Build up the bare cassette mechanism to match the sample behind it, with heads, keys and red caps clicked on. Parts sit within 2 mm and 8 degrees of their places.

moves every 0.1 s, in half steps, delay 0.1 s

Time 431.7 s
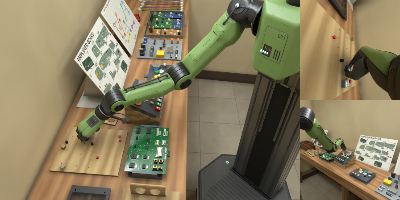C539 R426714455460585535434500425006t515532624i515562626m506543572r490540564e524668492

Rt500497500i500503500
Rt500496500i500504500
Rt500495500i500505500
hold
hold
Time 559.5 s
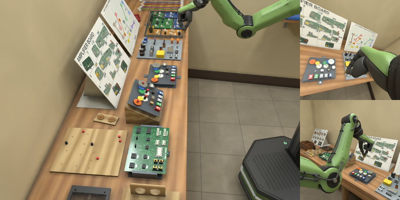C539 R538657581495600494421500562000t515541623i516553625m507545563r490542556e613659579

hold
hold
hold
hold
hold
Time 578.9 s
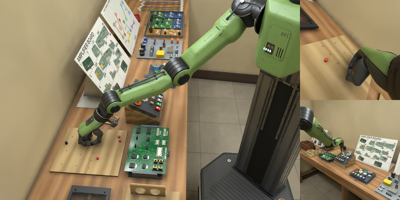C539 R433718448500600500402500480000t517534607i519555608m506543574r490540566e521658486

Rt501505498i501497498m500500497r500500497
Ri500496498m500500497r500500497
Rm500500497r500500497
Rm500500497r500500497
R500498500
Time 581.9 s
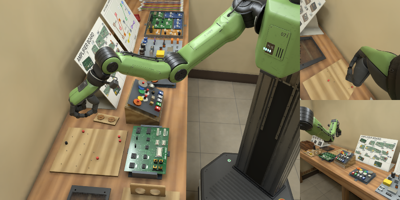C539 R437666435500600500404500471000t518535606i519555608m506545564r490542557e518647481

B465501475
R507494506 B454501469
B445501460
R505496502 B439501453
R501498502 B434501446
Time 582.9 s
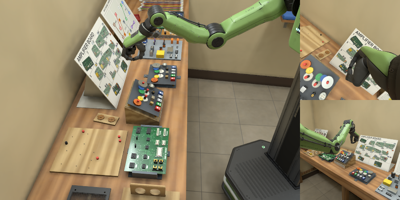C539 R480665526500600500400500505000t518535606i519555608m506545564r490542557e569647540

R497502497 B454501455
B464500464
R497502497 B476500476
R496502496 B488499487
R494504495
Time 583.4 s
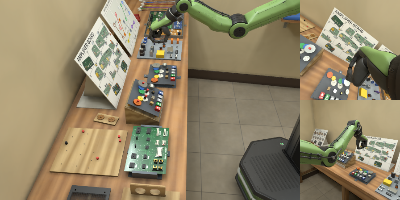C539 R506665558500600500402500519000t518535606i519555608m506545564r490542557e596647559

hold
hold
hold
hold
hold
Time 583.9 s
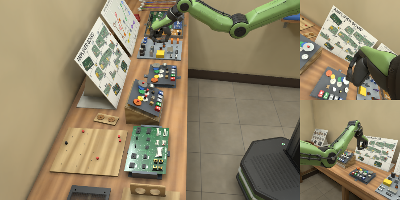C539 R507665559500600500402500519000t518535606i519555608m506545564r490542557e597647560

hold
R496508504 B500500500
R496518507500502500500
R498542509
R497566506
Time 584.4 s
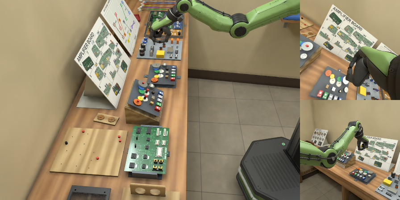C539 R506667560500600500402500520000t518535606i519555608m506545564r490542557e597647560

R497588503
R499594501
R501596501
R500590500
R500578500500498500500
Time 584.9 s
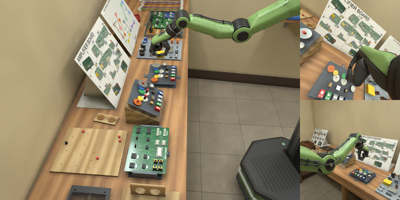C539 R506688561500600500402500520000t518535606i519555608m506545564r490542557e602654561

R500564500
R500546500
R500532500
R500516500
hold
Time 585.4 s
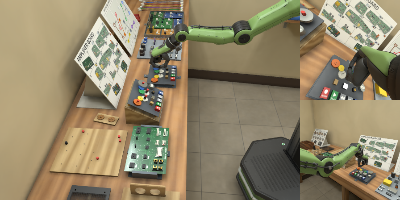C539 R506704561500600500402501519000t518535606i519555608m506545564r490542557e603656560

R500500500
hold
R500502500
R504510498500498500500
R508520497
R508524497
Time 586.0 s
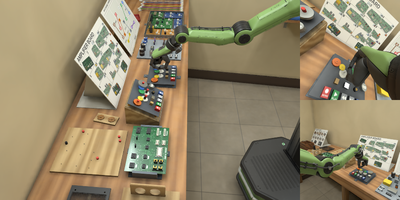C539 R506705561500600500402500519000t518535606i519555608m506545564r490542557e603656560

R504522498
hold
hold
R499500499
hold
hold
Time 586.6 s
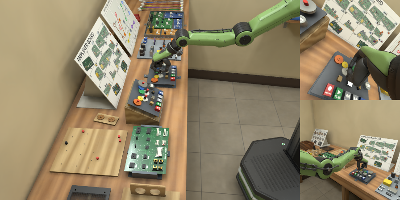C539 R507709561500600500402500518000t518535606i519555608m506545564r490542557e604658560

R500500500
R500504500
R501506501
R500508500
R500508500
hold
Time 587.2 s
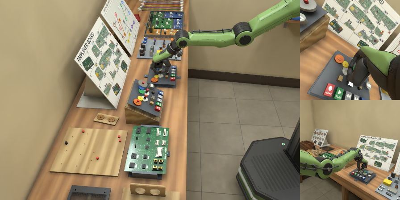C539 R507710561500600500402500518000t518535606i519555608m506545564r490542557e604658560

Rt500503499
hold
hold
R500502500
R500506500
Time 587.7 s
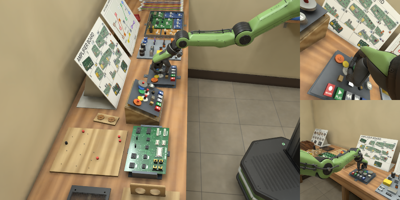C539 R507711561500600500402500518000t517535606i519555608m506545564r490542557e604658559

R500510500501498501500
R500514500
R501512499
R500508500i501497498
Rt500501500i500499500
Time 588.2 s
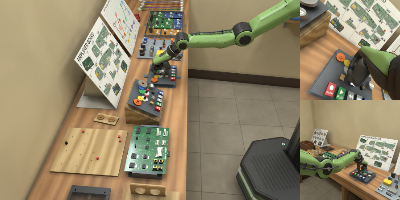C539 R507713561500600500402500517000t517534606i519555608m506545564r490542557e604658559

Rt500499500i500501500
Rt500497500i499502500
Rt500496501i499504500
Rt500496500i499506500
Rt500499500i499506500m500499505r500499504
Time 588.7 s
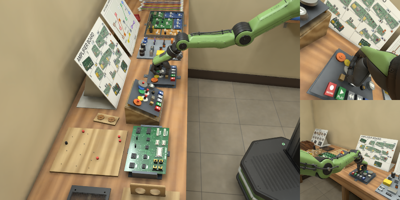C539 R507714561500600500402500517005t517531607i518558608m506545564r490542557e604658559

Rm500500506r500498506
Rm500500506r500498506
Rm500500505r500499505
Rt500501500m500500502
Rm500500502
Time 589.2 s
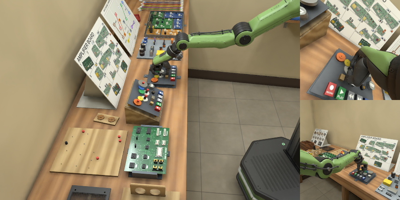C539 R507714561500600500402500517007t517531607i518563608m506544572r490540565e604658559

Rm500500502
Rr500500501
R500496500
R500492500
R501486499
R501480499500502500500t500499500
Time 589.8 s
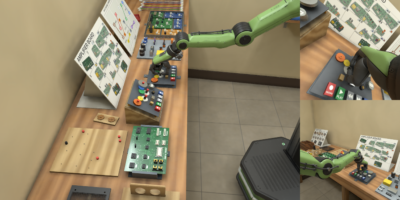C539 R507712561500600500402500517007t517532607i518563608m506544574r490540566e604658559

R501466501
R503452505500504500500
R506432508500506500500
R510416509500506500500
R513400512500508500500
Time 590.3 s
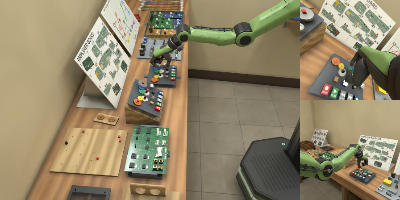C539 R508698562499600500402499521007t517531607i518563608m506544574r490540566e605659561

R519392517499510499500
R523390526499512499500
R530394532501514499500
R539404543500518500500
R551420554500524500500
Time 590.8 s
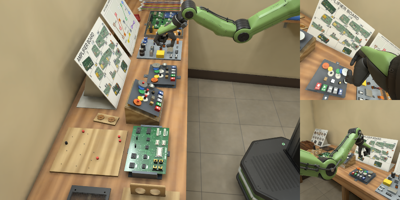C539 R515671569499600500406499533007t517531607i518563608m506544574r490540566e604656567

R560450562500530497500
R563478564500532497500
R554498556501528499500
R541506544500522500500
R523506526500514500500
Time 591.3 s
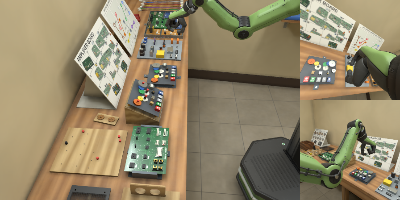C539 R529665583499600500416500554007t517531607i518563608m506544574r490540566e610659578

hold
hold
R500500500
hold
B506500506
B515500515
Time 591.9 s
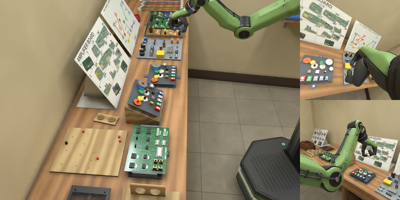C539 R530665584499600500417500556007t517531607i518563608m506544574r490540566e610659579

B528501528
R491506495 B538501539
B548502548
B556503555
R499498499 B563504562
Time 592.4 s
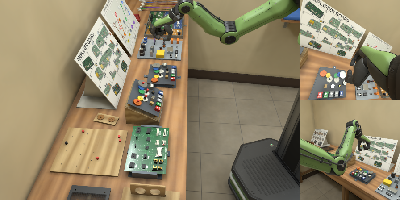C539 R501665555499600500410500544007t517531607i518563608m506544574r490540566e582659561

R497500497 B567504565
B569504567
R501500497 B570504569
B569505568
B566504565
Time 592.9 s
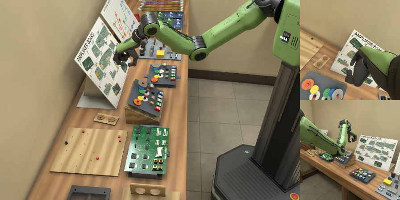C539 R462665497500600500402500521007t517531607i518563608m506544574r490540566e539659523

B560504558
B553503550
R505498502500500500500 B544502542
B534502532
R503498503 B523501523
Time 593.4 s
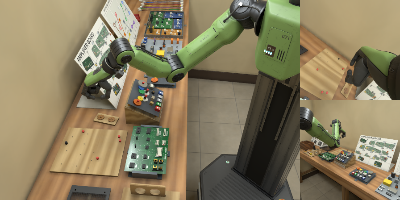C539 R445666453500600500400500504007t517531607i518563608m506544574r490540566e518659494

B512501511
R503496505
hold
hold
R499500498
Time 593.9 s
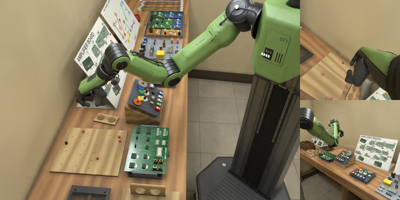C539 R443665446500600500400500502007t517531607i518563608m506544574r490540566e513659486

hold
hold
hold
R487496514500506500500
R472494528500512500500
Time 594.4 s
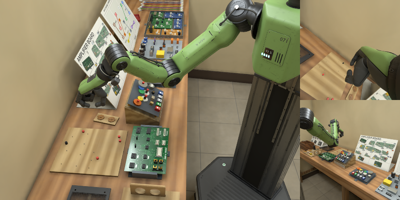C539 R442665446500600500400500502007t517531607i518563608m506544574r490540566e513659485

R454498545500520500500
R446510555500522500500
R443534558500522500500
R448562555500518500500
R458586546500514500500
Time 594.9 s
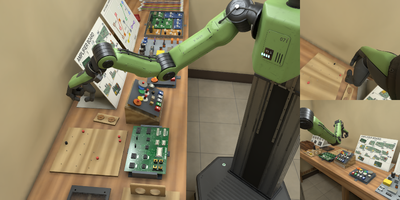C539 R429671459501600500402501520007t517531607i518563608m506544574r490540566e508655491

R468596535501508502500
R478600526
R484596519
R489584513500498500500
R492570508500496500500
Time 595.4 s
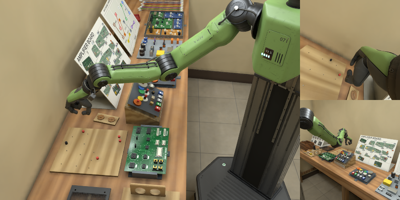C539 R423693465500600500403500524007t517531607i518563608m506544574r490540566e511658494

R495552505501496502500
R497536503
R499518502
R500506500500500500500
hold
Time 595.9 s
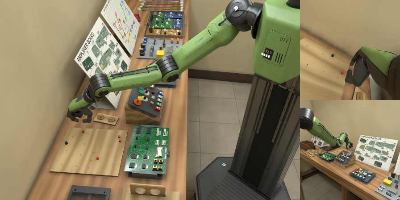C539 R422704466500600500402500521007t517531607i518563608m506544574r490540566e512660495

hold
R501510504
R503522510
R503538510500498500500
R500546506500496500500
R501542502500496500500
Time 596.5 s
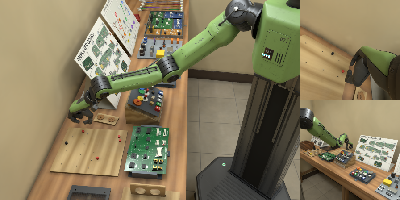C539 R422708468500600500402500521007t517531607i518563608m506544574r490540566e513661495

R500528500
R500514500500498500500
hold
hold
hold
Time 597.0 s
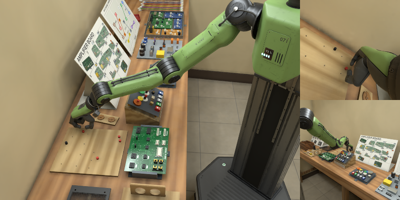C539 R422715468500600500402500519007t517531607i518563608m506544574r490540566e514662494

R498506494500496500500
R495514489500494500500
R495518489500494500500
R498514494
R499508498501498502500
R500506500
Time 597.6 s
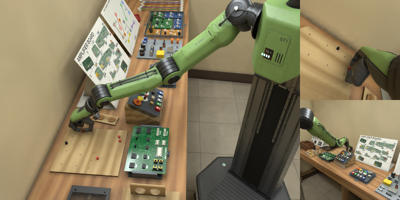C539 R421718466500600500401500515007t517531607i518563608m506544574r490540566e513661492

R500504500500500500500
hold
hold
Rt501504500i501495500
Rt501505500
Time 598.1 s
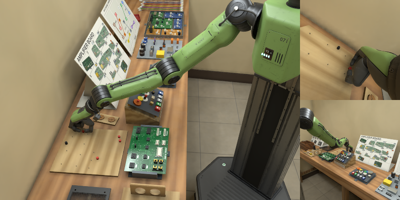C539 R421718466500600500401500515007t517531607i518563608m506544574r490540566e513661492

Ri501494500
Ri501494500
Rt500497500i500499500
Rt500499498i500498498m500500499r500500499
Rt500502497i500497497m500500497r500500497
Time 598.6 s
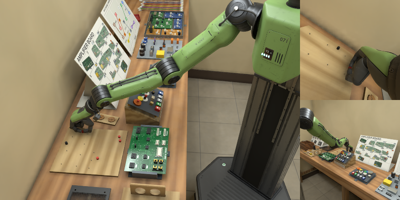C539 R421718466500600500401500515001t518534607i519556609m506544574r490540566e513661492

Rt500503498
Rt500503499i500497499m500500497r500500497
Ri501496499m500500497r500500497
Rm500500497
Rt500503499m500500497r500500497
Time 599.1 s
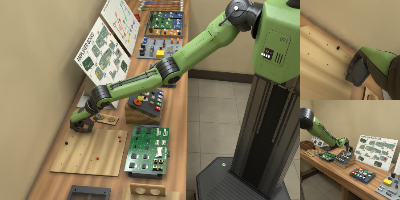C539 R421718466500600500401500515000t518535605i519555608m507544570r490540561e513661492

R500496500m500500497r500501497
R500492500
R500488500500502500500m500500497
R502482501500504500500m500501498r500501499
R504468501500506500500
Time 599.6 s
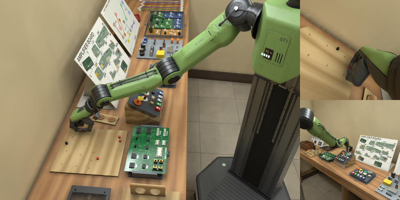C539 R421717466500600500401500516000t517535606i519555608m507544565r490541558e513661493

R506454500500506500500
R513436501500510500500
R519422503500512500500
R528408505500514500500
R537402507500516500500
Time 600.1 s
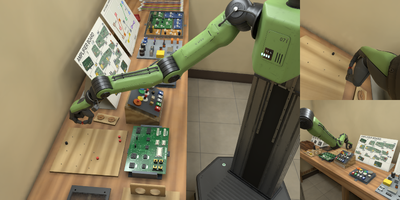C539 R424701467499600500403500524000t517535606i519555608m507545564r490542558e514662497

R554408510499518498500
R568422513499520498500
R581448516499520498500
R585474517501518498500
R576494515501514498500
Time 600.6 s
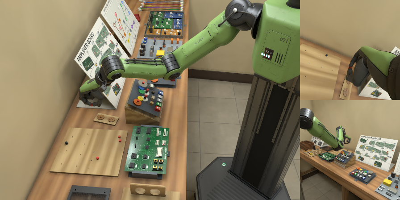C539 R440682470499600500408499539000t517535606i519555608m507545564r490542557e517665505

R561504511499510498500
R535506507
R513504503
hold
hold
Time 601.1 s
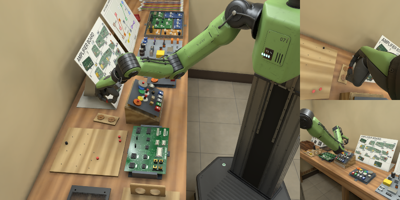C539 R451683472500600500411500545000t517535606i519555608m507545564r490542558e520667509

B499500499
R500500500500500500500 B491500490
B477500475
B461501462
B449501455
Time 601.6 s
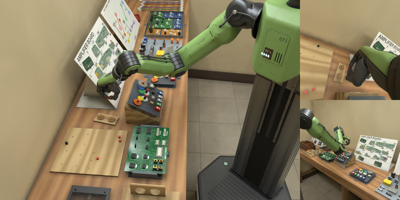C539 R454683486500600500414500551000t517535606i519555608m507545564r490542557e529667522

R508494504 B442502446
B441502441
B445501444
B454501453
Rt501503499i500496498r500501500 B467500466
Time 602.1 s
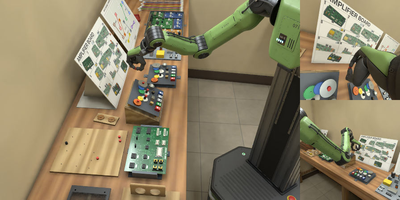C539 R484683537500600500426500567000t517535606i519555608m507545564r490542557e563667556

B483499483
R494502494
R491504494
hold
hold
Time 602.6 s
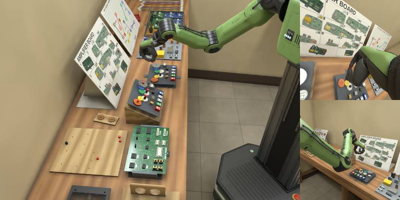C539 R491683546500600500429500570000t518535606i519555608m507545564r490543557e569667560

hold
hold
hold
hold
hold
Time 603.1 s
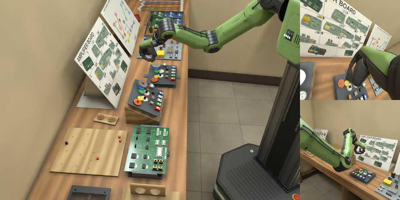C539 R491683547500600500429500570000t518535606i519555608m507545564r490543557e569667560

hold
R513498506500506500500 B500500500
R525502510500512500500
R530528514500512500500
R529560515
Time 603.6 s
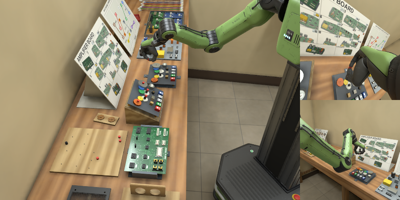C539 R494683548500600500432500573000t518535606i519555608m507545564r490543557e570667562

R522586512500498500500
R514594507500490500500
R509586503500486500500
R506570501500486500500
R504552500500488500500
